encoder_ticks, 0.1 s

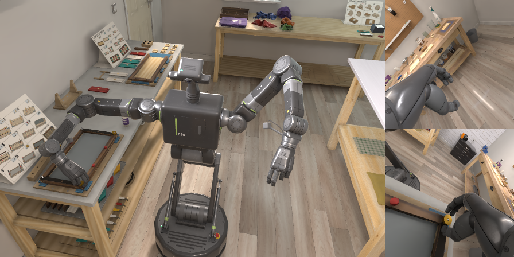R joints 74 89 -78 86 128 -79 -88, 352 -480 59, 1 1 -100, 19 98 2, 31, tips 15 23 124, 24 70 125, 6 70 125, -10 40 66, -21 39 60. L joints 22 147 -27 120 -20 37 146, 332 393 271, 0 0 -100, -95 30 0, 46, tips 15 -16 124, 24 -77 125, 6 -77 125, -10 -40 66, -22 -39 60. Torso joints 295. Base. Camera 1157 217 1119, -77 -15 -62, -19 98 1
2887,3061,1156,3025,3509,1143,1044,31,15,23,124,24,70,125,6,70,125,-10,40,66,-21,39,60,2295,3717,1742,3411,1826,2470,3712,46,15,-16,124,24,-77,125,6,-77,125,-10,-40,66,-22,-39,60,295,0,0,2048

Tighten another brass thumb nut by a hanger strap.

2887,3059,1156,3022,3508,1141,1043,31,15,23,124,24,70,125,6,70,125,-10,40,66,-21,39,60,2294,3717,1743,3410,1826,2470,3712,46,15,-16,124,24,-76,125,6,-77,125,-10,-40,66,-21,-39,59,295,0,0,2048
